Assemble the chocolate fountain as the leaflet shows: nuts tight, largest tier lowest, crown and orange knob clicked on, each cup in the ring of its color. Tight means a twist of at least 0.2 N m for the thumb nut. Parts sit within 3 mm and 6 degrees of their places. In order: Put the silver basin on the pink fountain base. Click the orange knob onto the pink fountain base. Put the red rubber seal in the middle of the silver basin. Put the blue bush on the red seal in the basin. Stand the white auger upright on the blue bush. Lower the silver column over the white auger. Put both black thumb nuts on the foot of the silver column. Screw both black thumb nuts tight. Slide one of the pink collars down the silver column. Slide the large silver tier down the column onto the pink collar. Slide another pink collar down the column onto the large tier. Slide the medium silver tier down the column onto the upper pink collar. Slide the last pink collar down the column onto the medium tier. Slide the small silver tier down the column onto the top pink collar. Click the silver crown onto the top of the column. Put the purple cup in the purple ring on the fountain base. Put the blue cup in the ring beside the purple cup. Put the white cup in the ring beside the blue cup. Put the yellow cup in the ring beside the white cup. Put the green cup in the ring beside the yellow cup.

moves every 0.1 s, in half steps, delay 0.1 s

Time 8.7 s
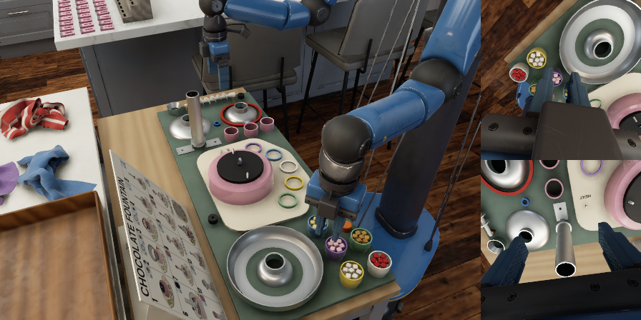C540 R481644517500600500536500407094e554601545 L541651374499600501412499548022e598600429

hold
hold
L500500500
R502506501e500508500 L500508500e502508501
R502520501e500520500 L500520500e502522501
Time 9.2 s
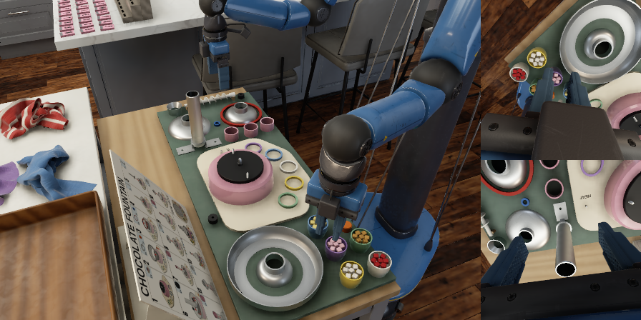C540 R481644517500600500536500407094e554601545 L541651374499600501412499548022e598600430

R500532500e500534500 L500532500e502534501
R500544500e500540500 L500542500e502542501
R500552500e502542501 L500552500e502544501
R500548500e502542501 L500548500e502542501
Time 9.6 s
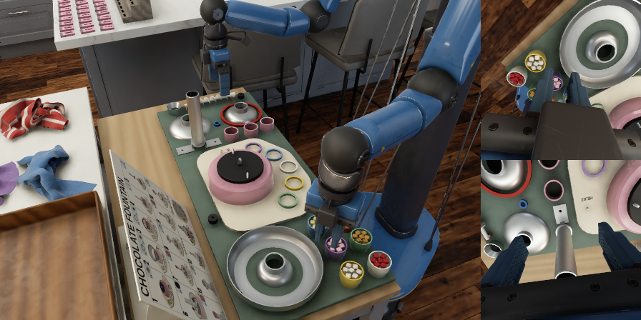C540 R481651518500600500536500407094e554608545 L541658374499600501412499548022e598606430

R500542500e500540500 L500544500e502542501
R500540500e500540500 L500540500e502542501
R500538500e500540500 L502538501e502542501
R500540500e500540500 L500538500e502542501
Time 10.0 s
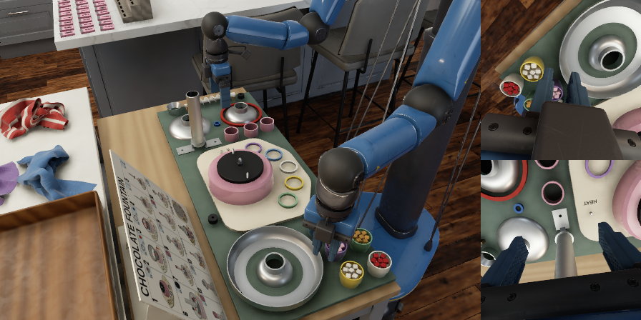C540 R481662517500600500536500407094e554620545 L541669374499600501412499548022e599618430

R500540500e500542500 L500540500e502542501
R502540501e500542500 L500540500e502542501
R502540501e500542500 L500540500e502542501
R500536500e500540500 L500536500e500542500
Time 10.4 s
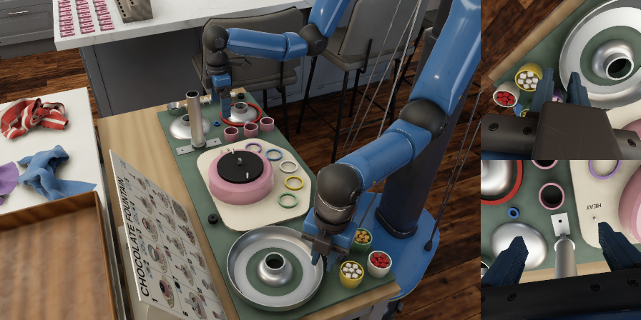C540 R481670517500600500536500407094e554627545 L541677374499600501412499548022e599625430

R500524500e498536499 L500524500e500538500
R500510500e498520499 L500510500e500522500
hold
hold
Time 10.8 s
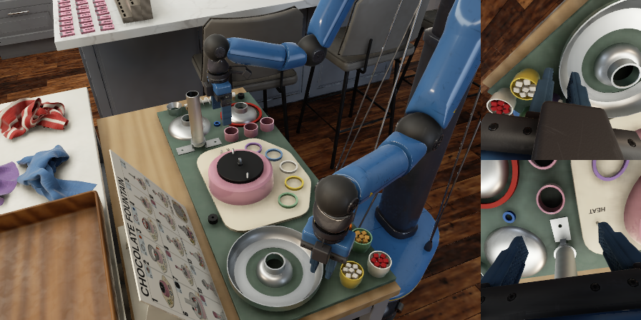C540 R481676517500600500536500407094e554634545 L541683374499600501412499548022e598632429

hold
hold
L500510500
L500522500
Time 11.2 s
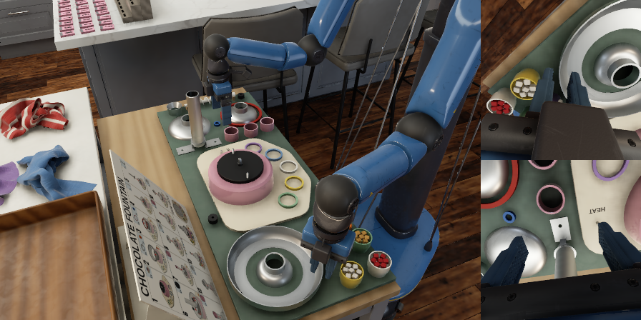C540 R481676517500600500536500407094e554634545 L541683374499600501412499548022e598632429

L500540500
L500552500499500502500
L500550500
L500542500
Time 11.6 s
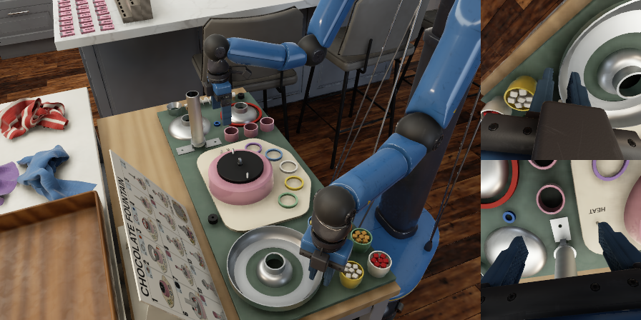C540 R481676517500600500536500407094e554634545 L541691374499600501412499548022e599632430

L500528500
L500514500500500500478
hold
L500500500
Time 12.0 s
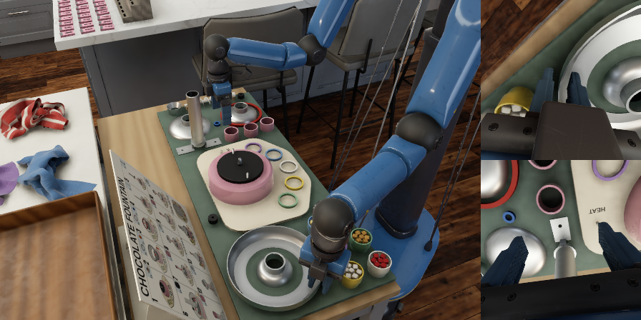C540 R481676517500600500536500407094e554634545 L541698374499600501412499548022e598632430

L500500500
hold
hold
L500498500
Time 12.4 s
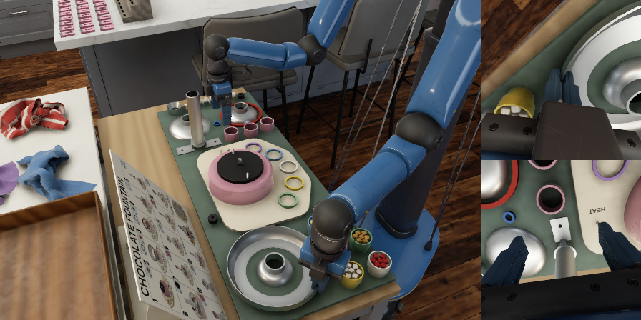C540 R481676518500600500536500407094e554634545 L541698374499600501412499548003e598632429

L500488500
L499474502
L491454507501508503500
L483438517501518503500
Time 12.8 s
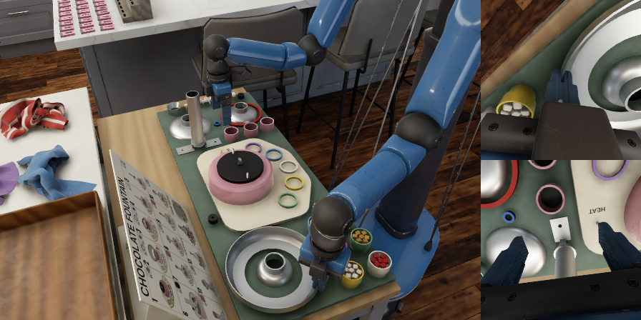C540 R481676517500600500536500407094e554634545 L541695374500600500412499548002e598632430

L461432534501536503500
L441434552502554501500
L427436566500562500500
L419440576501566503500
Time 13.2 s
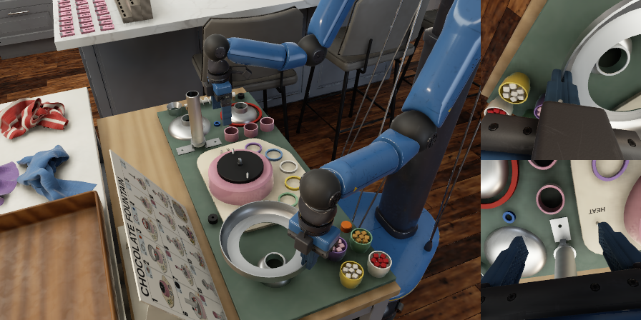C540 R481676517500600500536500407094e554634545 L533682381500600501429499570002e595631431

L413446582503566503500
L412454588502564501500
L415470592502562501500
L416486594504560501500
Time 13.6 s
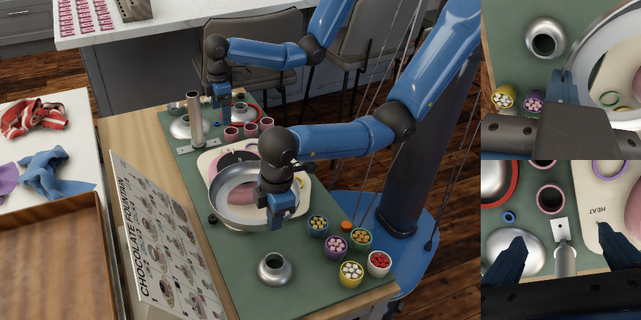C540 R481676517500600500536500407094e554634545 L514670399500600500472500596002e583627435

L416494600504558501500
L416496605504556501500
L419496608503556503500
L427496605504552501500
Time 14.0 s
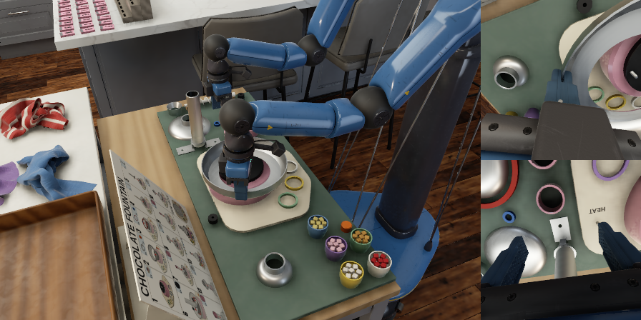C540 R481676517500600500536500407094e554634545 L493669424501600501523499597002e568618444

L449496581502538501500
L469496552502524501500
L486498525504512501500
hold
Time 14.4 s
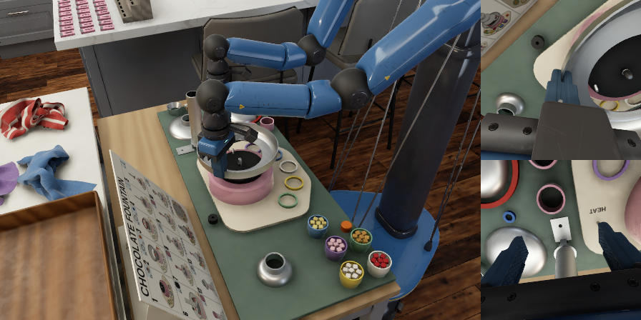C540 R481676518500600500536500407094e554634545 L483669440500600500548500588002e562613450

L503496499503500499500
hold
L500498500503500499500
L502504501
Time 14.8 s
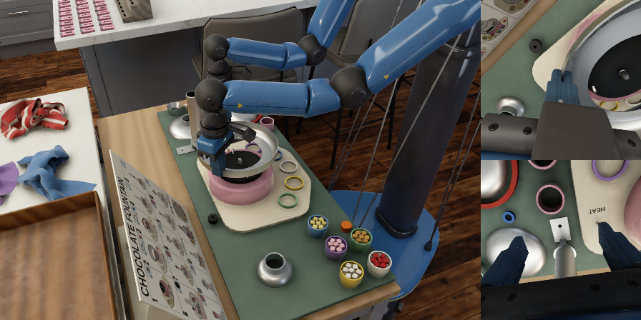C540 R481676517500600500536500407094e554634545 L483669440500600501548499588002e562613449

L504508500505500498500
L507522498506500496500
L507532498
L507538498503500497500
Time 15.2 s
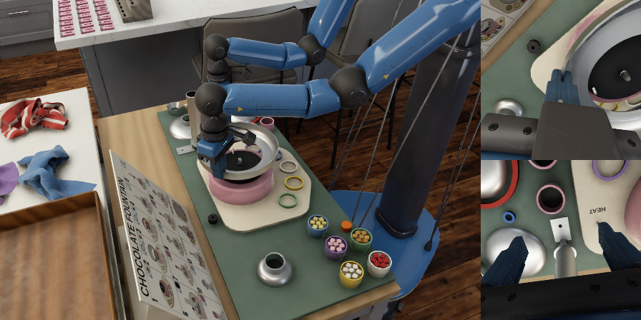C540 R481676518500600500536500407094e554634545 L483672440502600503548497588002e561613449

L504536500
L500528500
L500520500
L502512501
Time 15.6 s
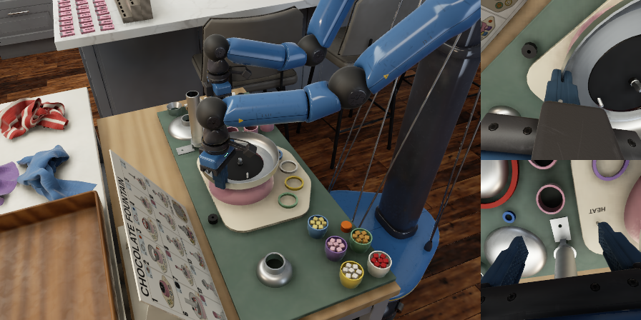C540 R481676517500600500536500407094e554634545 L484681439503600503548496587002e561612448

L502506501
hold
L502504501
hold
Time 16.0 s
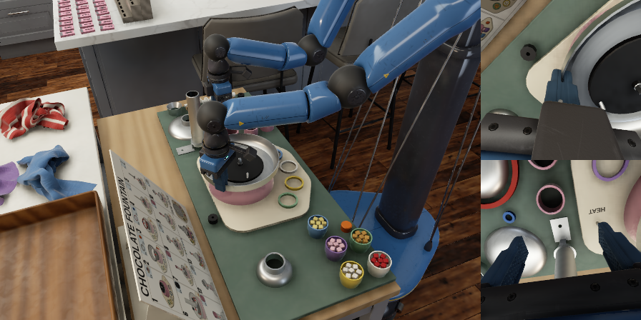C540 R481676518500600500536500407094e554634545 L484682439502600504548496587002e561612448

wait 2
L500502500
hold
L498500499
L500500500
hold
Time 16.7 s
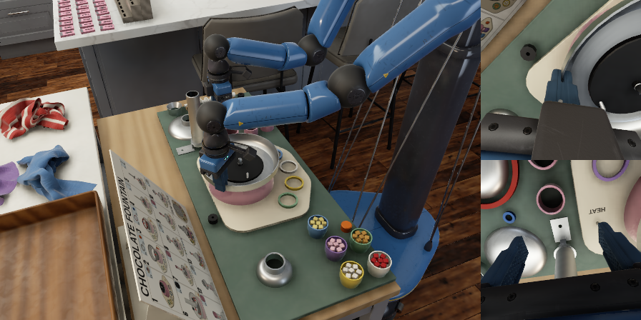C540 R481676518500600500536500407094e554634545 L484682439503600504548495587002e560611448

L501500503
hold
L499500502
hold
hold
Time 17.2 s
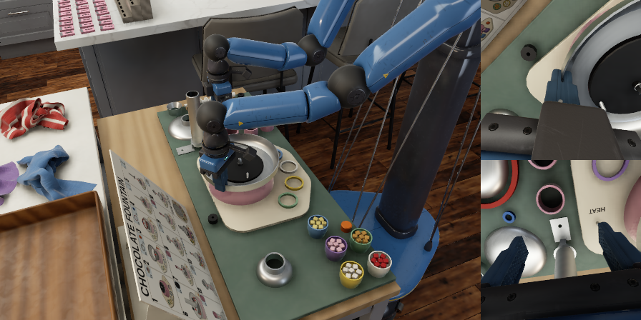C540 R481676517500600500536500407094e554634545 L484682439503600504549496587002e560611448

L500500500
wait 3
L498500499
hold
L501500498
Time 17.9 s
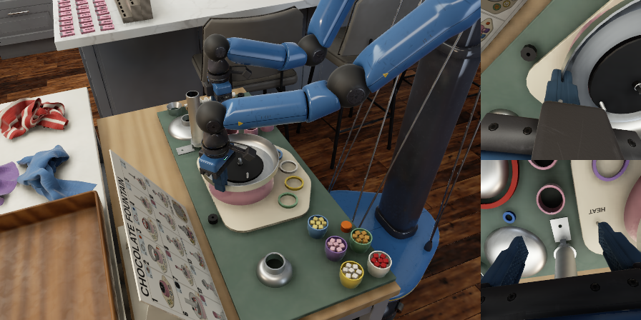C540 R481676518500600500536500407094e554634545 L483682439503600504549495587002e560611448

L503500499
L504500500
L506500502
L505500504
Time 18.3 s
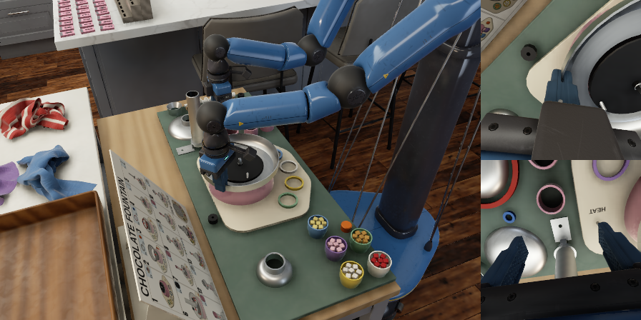C540 R481676518500600500536500407094e554634545 L484682439502600504548496587002e561612448

L502500505503500499500
L498500506
L497500503
L495500502
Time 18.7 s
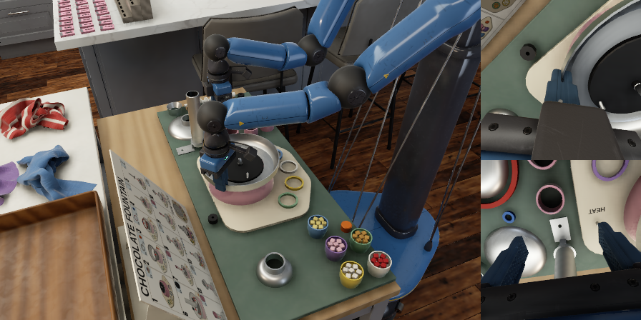C540 R481676517500600500536500407094e554634545 L484682439503600504548496587002e561612448

L496500500
L498500499
hold
L500500500
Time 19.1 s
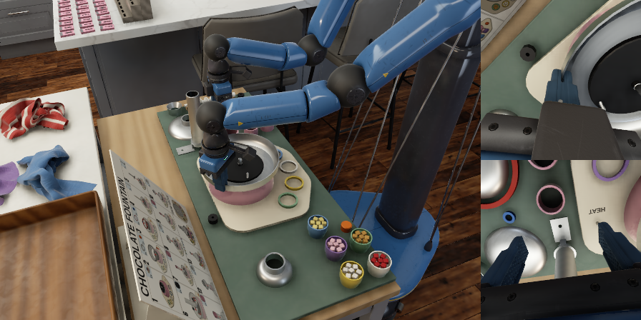C540 R481676518500600500536500407094e554634545 L483682439503600504549495587002e560611448

L502500501
hold
hold
L500498500500498500500
L500498500497500501500
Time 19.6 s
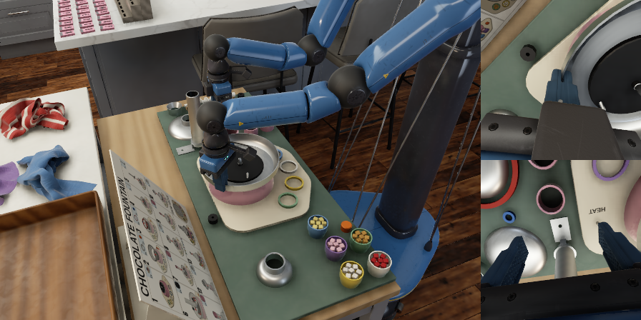C540 R481676518500600500536500407094e554634545 L484682439502600504548495587002e561612448

L500496500
L502496501499500502500
hold
hold
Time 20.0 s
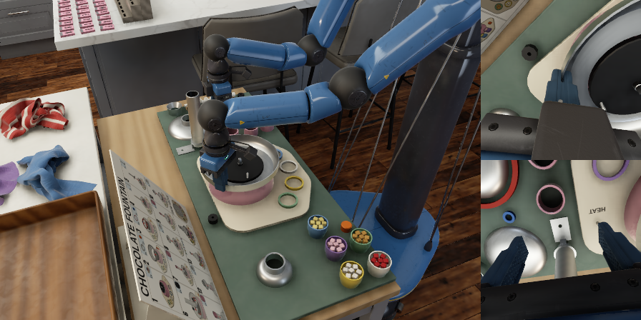C540 R481676517500600500536500407094e554634545 L484681439501600502549498587002e562614449

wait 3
L500496500
hold
hold
L500498500500500500514
hold
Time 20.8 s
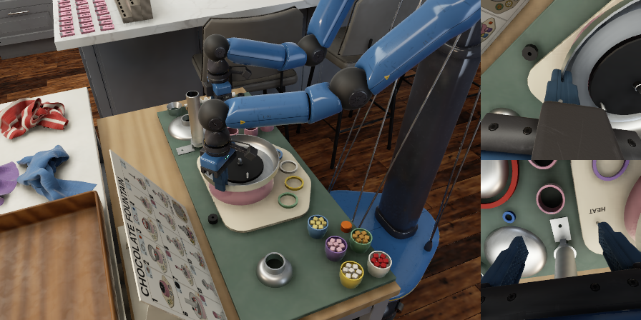C540 R481676517500600500536500407094e554634545 L484681439501600501549498587002e562613449

hold
hold
hold
L502500501
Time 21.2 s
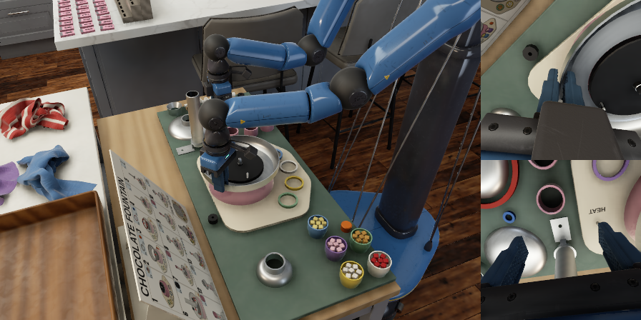C540 R481676517500600500536500407094e554634545 L483681439500600501549499587016e562613449

R503498499500500500460 L502498501
R511496487498504499460 L502486501
R527492470496508499460 L503470499
R550488444495516496500 L507446492502500505500
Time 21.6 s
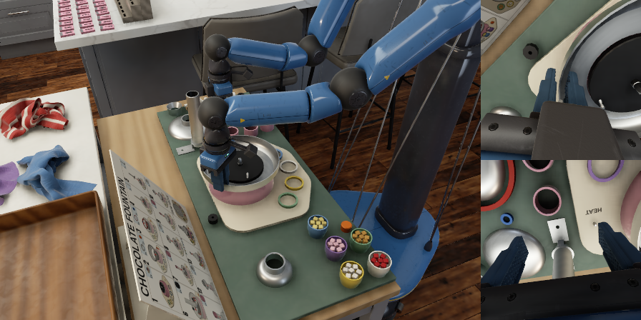C540 R482675515501600499534499406091e554634545 L484679439501600501549498587016e562614449

R566482423493522495460 L516430481505500510500
R574478415493524497472 L536438458511498521500
R576480416493524497500 L551454440518498531500
R577478412491526496500 L564464424523500539500
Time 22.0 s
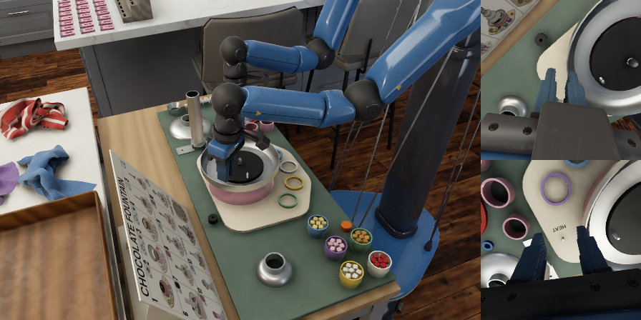C540 R499671497502600493516493402041e562636541 L490665431485598509548499588016e575624445

R579478406489526496500 L572466414527500547500
R582480403489526496500 L575468411526500549500
R583480403491528495500 L573470412524500548500
R582490405493528491500 L559474431521500540500
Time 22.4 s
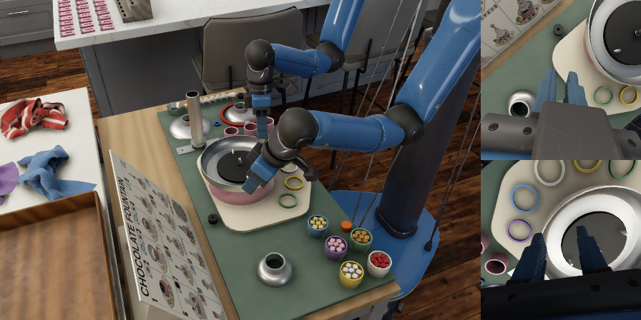C540 R515667478503599487498487401041e566637538 L504658414456586525548499587016e593633439

R582504405494526483500 L540482453515500527500
R581520407497524475500 L518492475508500514500
R580532409498524467500 L505498491
R581538407497526463500
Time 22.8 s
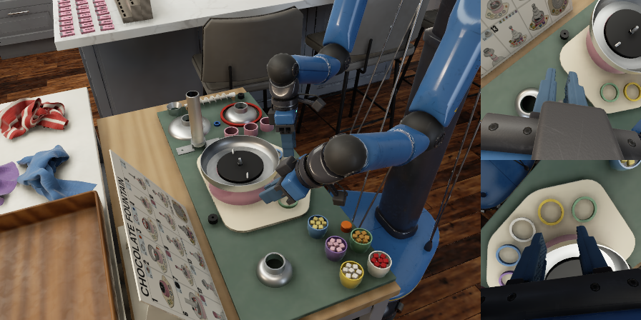C540 R533669458514598483477487404041e569635531 L512655405442574533549500587016e603636436

R583540408495526462500
R584540406493526463500
R582540405492528465500
R578536408490528466500
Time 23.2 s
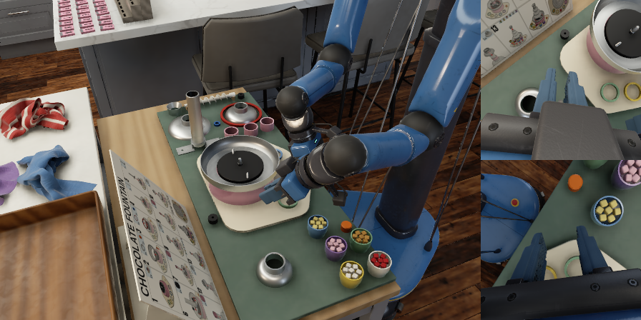C540 R551679437536590476455494411041e568632523 L512655405442574533549500587016e603636436

R574534413487526467500
R556528432489522474500
R537518454491516484500
R518508475495508492500
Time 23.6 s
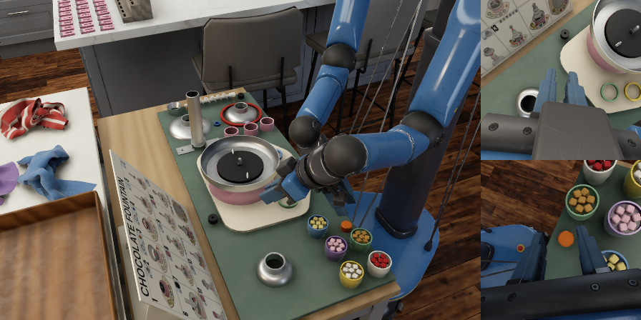C540 R566685421549579463439500420041e569629515 L512655405442575533548500587016e603636436

R505502491
hold
hold
hold
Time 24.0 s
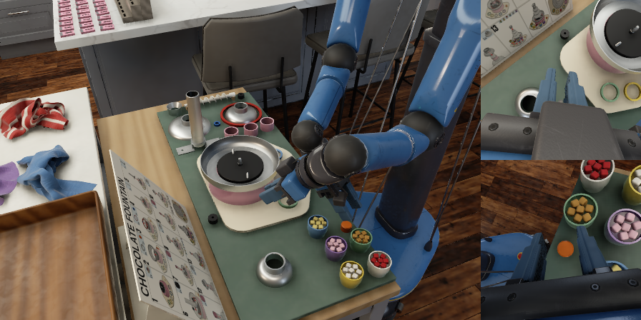C540 R567686419550577460438500422041e569628514 L512655405442574533549500587016e603636436

hold
hold
R498500499
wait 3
R499514502
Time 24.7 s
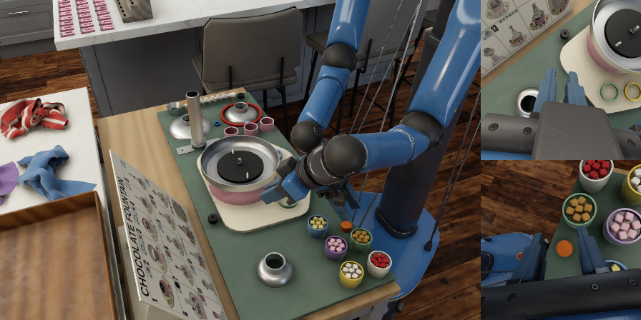C540 R567686418550577460438500422041e569628514 L512655405442574533549500587016e603636436

R501532503
R501548503498502499500
R500554500
R499542502
